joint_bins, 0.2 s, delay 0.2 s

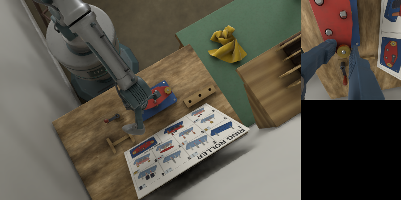R joints -8 11 111 -4 54 126, 505 52 93, 8 -5 -100, 90 -43 10, 34. Torso joints 39. Camera 633 25 1033, -15 9 -98, 52 85 0

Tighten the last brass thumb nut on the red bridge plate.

129 128 128 137 129 37 95 128
